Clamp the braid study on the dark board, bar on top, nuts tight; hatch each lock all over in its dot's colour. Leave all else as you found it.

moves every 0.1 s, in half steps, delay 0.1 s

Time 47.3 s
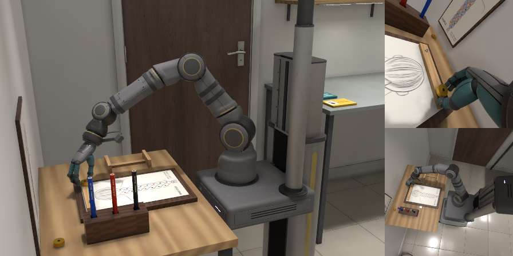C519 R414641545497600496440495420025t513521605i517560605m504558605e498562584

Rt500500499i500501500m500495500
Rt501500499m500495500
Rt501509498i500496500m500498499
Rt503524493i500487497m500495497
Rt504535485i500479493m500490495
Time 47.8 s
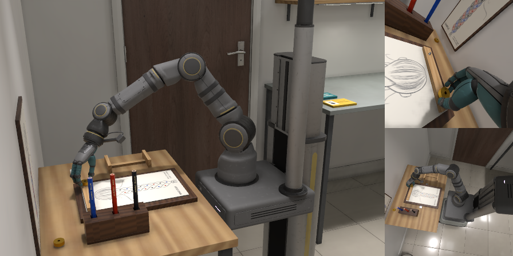C519 R415641544496600495443494418024t512521604i517560605m503554606e498562584

R500500497500518500500t505536483i499481493m501488495
R499500496500550500500i499481493m501487494
R497502497501578499500t502534483m501486494
R499502499501594499500
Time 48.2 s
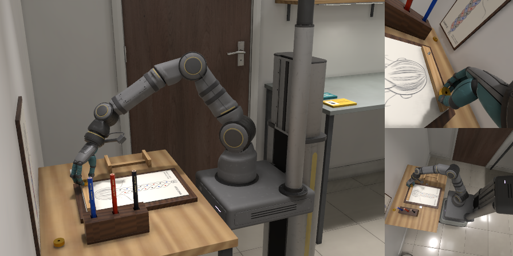C519 R415641544496600495440494420017t514525604i518555604m503555605e499561583

R497502500500596500500i498484494
R497502500500592503500
R496502501500588503500e534492399
R496502501499588501500
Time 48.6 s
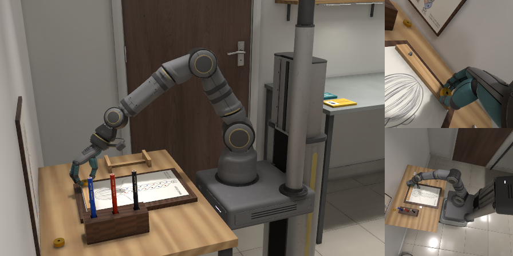C519 R415642544496600498407495463017t510525604i517554604m504556605e506556571

R494502503500592500500e525516388
R494500506501600501500t508533484m500483493
R494498506503606503500
R496498507503598503500
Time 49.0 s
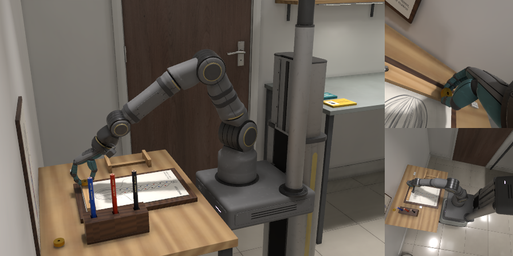C519 R415642543496600500401496509017t507526604i517554604m503557606e510557554

R496498507501570504500t511533483m502482492
hold
hold
R500498508t516533483
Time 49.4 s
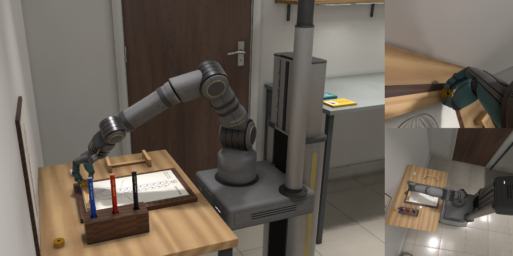C519 R414642543495600503413494549016t504526603i518552604m503557606e512563541

hold
Rt515529487i499488495m501485493
Rt506513497i499495499m500493498
Rt499500500i499500500m499500500
Rt499499500i499501500m500501500
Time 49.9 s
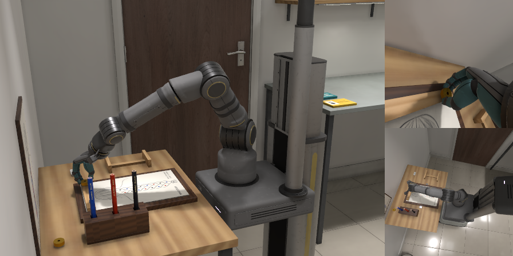C519 R414641543495600503414494551017t505525603i519553604m503557606e512564541

Rt500499500i499502500m500502500
Rt501498500i499502500m501502500
Rt500497500i500502500m500503500
Rt500497499m500501499
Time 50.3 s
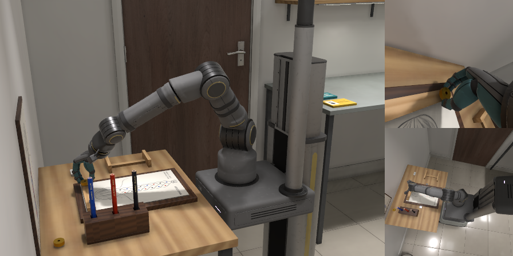C519 R414641544495600503414494551023t504522604i518556605m503560606e512564541

R499500501500498500500
R499500501501466499500t503498500i500501500m500499500
R500502503500424497500t506499501i499501500
R501500504499402499500t507499501m500499500
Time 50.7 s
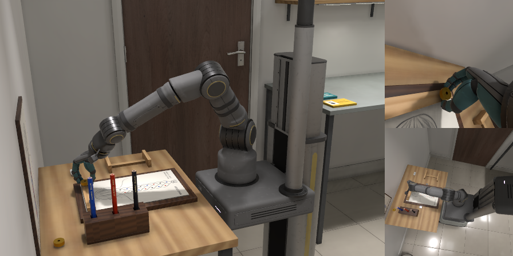C519 R414642544495600503411494545027t505520603i519558605m503560605e512563541

R501496504499400501500t505500501i499501501
R501494501499410501500e483472612
R500492500500426503500t502504500i500498500m500495500
R497492500500450503500t502505500i500495500
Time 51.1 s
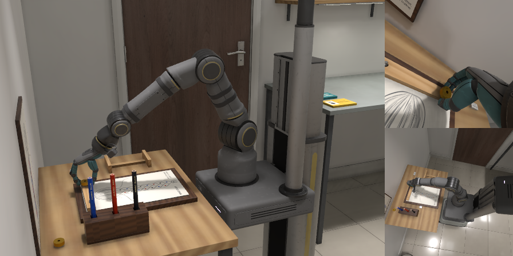C519 R415642544495600500400495494027t511519604i517559605m503559605e510557558

R497494500t501504500i500495500m500495500
Rt500499500i500498500m500495500
Rt501510497i500494498m500497498
Rt502525492i500486495m501493497
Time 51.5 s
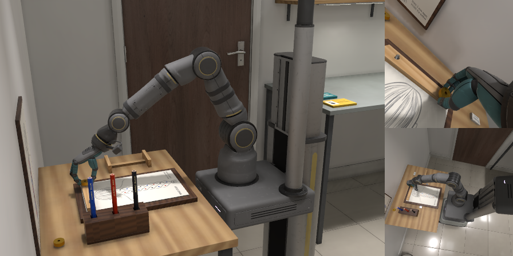C519 R415641544494600499403494478022t513520605i518555606m503554606e508556566

Rt503532487i499482493m501491496
Rt503531487i499482493m501491496
R499500501499510499500t503534484i499479491m500488495
R499502501499532499500i499478491
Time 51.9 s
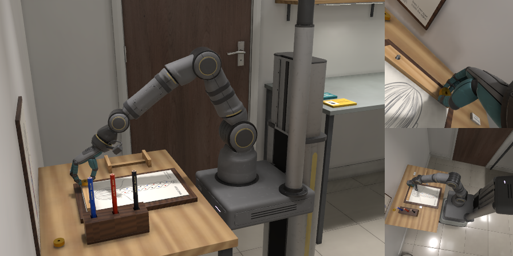C519 R415641544494600499403494478017t515524604i518554605m504554605e508556566

R499502499499556499500t501533484m501487494e516508429
R497502503500578500500i494486493m502485493
R494500506501594501500e517528394
R493498507503604503500t503530485i495490495m501481492
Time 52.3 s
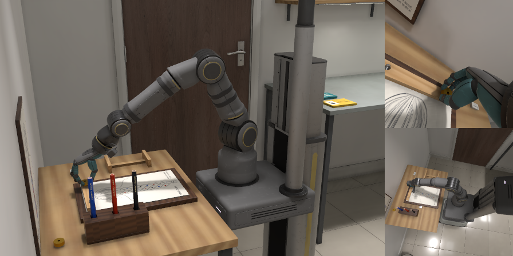C519 R415642543495600499400495506012t513527603i521546603m504558606e510556558

R493496513503612503500
R493496516503614503500t507529485i497492496m499478490
R497496517503614500500t501526486i499495498m499475488
R502498518503594500500t502527485i499492496m500480492
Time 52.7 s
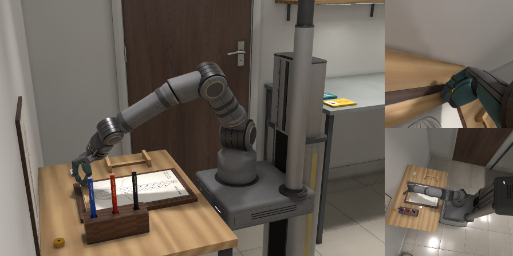C519 R413641542495600503420494559003t515533602i517539599m503557606e510564541

R510502518501562499500m501481493
Ri499489495m500482493
Rt499522487i500487494m500482493
Rm501481492
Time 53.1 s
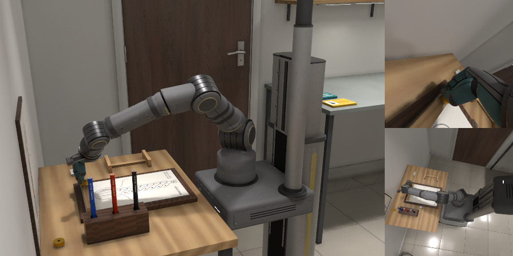C519 R412641543496600504443494582000t518537601i517542602m503555607e506571534

Rt499523487i499486493
R514504511
R514500508t497512494i499493496m502488494
R514494508t494492502i500508501m501500498
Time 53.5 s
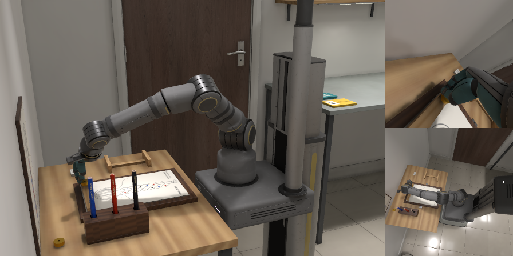C519 R412641543495600504443494582000t520539600i518544603m501554607e506571534

R513490510t493479504i500517502m501507498
R513488510t493478504i500517502m501508498
R509490506t490477503i500512501
Rt492485500i500504500m501503500
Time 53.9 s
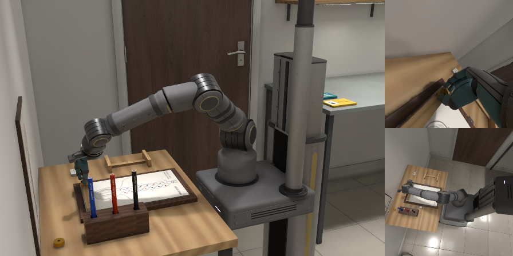C519 R414639544497600505444494583027t515521604i518560605m503561605e506571535

Rt498496500
Rt500501501
Rt502504500
Rt501503500
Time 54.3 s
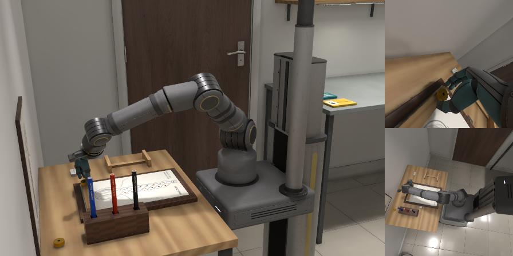C519 R414639544497600505444494583036t512514605i518563605m504563605e507570535

Rm500499500
hold
R500500503
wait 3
R499500501500462500500m500501500
R499500501500422500500t501505499i500496499m500499500
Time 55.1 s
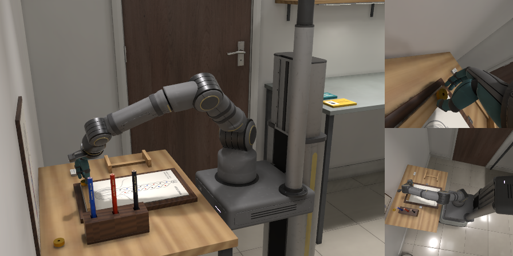C519 R414639544497600505444494583033t512516604i518563605m504562605e507570535

R500500503500388500500t500502500i500498500
R504500501500378500500t501506499i500496500m500498500
R504500501500382500500t500499501i500500501
R503500500500390500500i500501500
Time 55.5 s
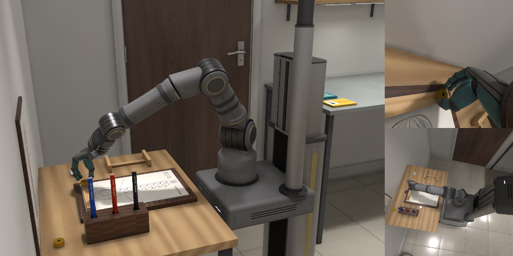C519 R414639544495600503412495548028t513520604i518560605m504561605e511562544

R501498501499400501500
R499496501499408501500t500499500e480482609
R499494504499412501500
R497496503499426501500t500501499i500499500e476502582
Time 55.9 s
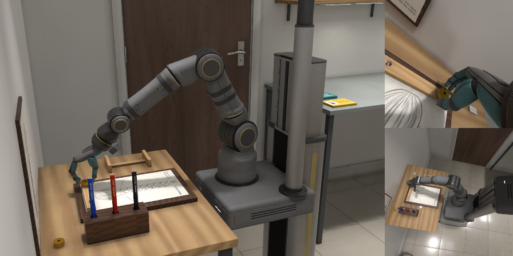C519 R415640544495600500401495486030t513518605i518561605m504560605e510556562

R496504501497450503500t500501500
R499510499t500505500i500496500m500496500
R499512499t500504500i500496500
Rt500504500i500496500m500496500
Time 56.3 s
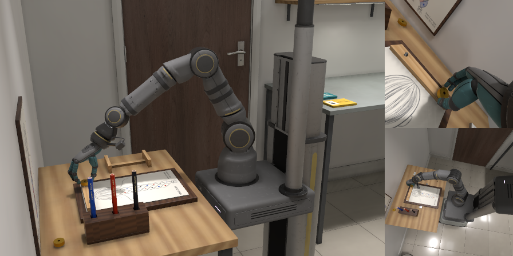C519 R415640544494600498409494460025t513521604i518558605m504558605e507556572

Rt500499500i500496500m500496500
Ri500501500m500496500
Ri500501500m500496500
Rt501512497i500492498m500498499
Rt502524492i499484495m500494497
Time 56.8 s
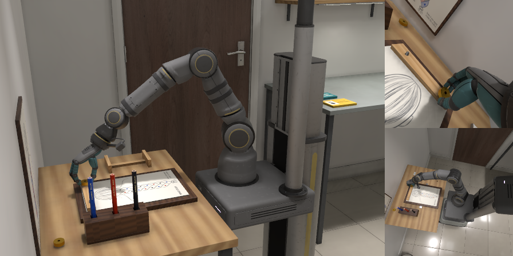C519 R415641544494600498409494460022t513520604i518557605m504554605e506556573

R500502500501510499500
R500502500501534499500t503525491i499484494m500493497
R499502499501558499500i499483494m500492497
R499502499500576500500t504526490i499482494e526502405
